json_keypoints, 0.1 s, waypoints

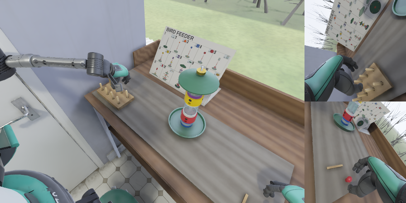R 488 -384 1005, 0 0 -100, 71 70 0, 44, tips 15 18 124, 24 76 125, 6 76 125, -10 40 66, -21 39 60. L 469 316 1085, 1 38 -92, -100 1 0, 44, tips 15 -17 125, 24 -77 125, 6 -76 126, -10 -40 66, -21 -39 60. Base. Camera 200 -159 1538, 48 47 -74, 69 -73 -1
{"right": {"points": [488.0, -383.3, 1125.4, 465.1, -406.2, 1005.6, 510.2, -361.4, 1005.3], "thumb": [14.8, 17.6, 124.4], "index": [23.5, 76.4, 125.3], "middle": [6.4, 76.0, 125.5], "ring": [-10.0, 40.4, 66.4], "little": [-21.4, 39.4, 59.9]}, "left": {"points": [468.5, 269.7, 1196.1, 436.8, 316.0, 1085.2, 501.3, 315.4, 1085.3], "thumb": [15.3, -17.0, 124.6], "index": [24.0, -76.7, 125.4], "middle": [5.9, -76.2, 125.6], "ring": [-9.7, -40.0, 65.9], "little": [-21.1, -38.9, 59.8]}, "base": [0.0, 0.0, 0.000]}

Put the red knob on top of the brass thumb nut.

{"right": {"points": [488.0, -383.3, 1121.1, 466.5, -404.9, 1001.3, 508.9, -362.8, 1001.0], "thumb": [14.8, 21.6, 124.4], "index": [23.5, 73.4, 125.3], "middle": [6.4, 73.0, 125.5], "ring": [-10.1, 40.4, 66.8], "little": [-21.2, 39.5, 60.0]}, "left": {"points": [468.2, 269.4, 1195.8, 437.0, 316.0, 1084.9, 501.5, 314.8, 1085.1], "thumb": [15.2, -16.4, 124.3], "index": [24.1, -77.1, 125.3], "middle": [5.5, -76.1, 125.6], "ring": [-9.7, -39.9, 65.8], "little": [-20.8, -38.8, 59.9]}, "base": [0.0, 0.6, 0.000]}
